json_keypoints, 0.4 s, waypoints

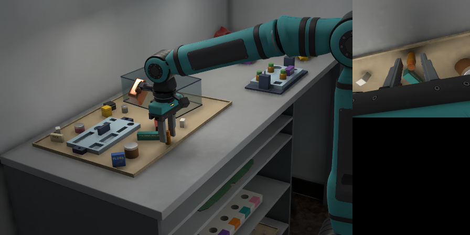R 602 18 35, 0 0 -100, 8 100 0, 37. Base. Camera -153 1224 735, 47 -78 -41, -87 -49 -6
{"arm": {"points": [602.6, 18.3, 154.8, 600.3, -10.6, 34.9, 604.6, 46.3, 34.7]}, "base": [0.0, 0.0, 0.000]}

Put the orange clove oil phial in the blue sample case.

{"arm": {"points": [602.1, 18.8, 153.3, 600.8, 2.4, 33.4, 603.2, 34.3, 33.2]}}
